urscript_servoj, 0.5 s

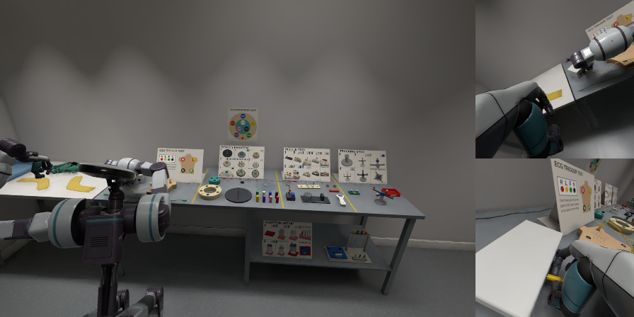R joints 131 -5 -96 65 66 -104 146, 858 204 29, 24 16 -96, 30 -95 -9, 0, tips 24 44 132, 34 68 135, 9 56 78. L joints 150 97 -60 124 101 -103 29, 428 495 335, 0 0 -100, -100 -1 0, 9, tips 24 -37 133, 26 -79 135, 8 -54 93. Torso joints 285. Base. Camera -897 -499 949, 92 -11 -38, -12 -99 1
servoj([2.2813, -0.0950, -1.6683, 1.1405, 1.1521, -1.8150, 2.5492]) # right
rq_move(255) # right
set_thumb([0.024, 0.044, 0.132]) # right
set_index([0.034, 0.068, 0.135]) # right
set_middle([0.009, 0.056, 0.078]) # right
servoj([2.6164, 1.7015, -1.0492, 2.1709, 1.7592, -1.7963, 0.5013]) # left
rq_move(236) # left
set_thumb([0.024, -0.037, 0.133]) # left
set_index([0.026, -0.079, 0.135]) # left
set_middle([0.008, -0.054, 0.093]) # left
set_torso([0.285])
set_base([0.000, 0.000, 0.0000])

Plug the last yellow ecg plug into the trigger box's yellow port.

servoj([2.2824, -0.0915, -1.6664, 1.1472, 1.1503, -1.8159, 2.5447]) # right
set_thumb([0.029, 0.057, 0.126]) # right
set_index([0.029, 0.058, 0.129]) # right
set_thumb([0.024, -0.036, 0.133]) # left
set_index([0.026, -0.080, 0.135]) # left
set_base([0.000, 0.000, -0.0001])
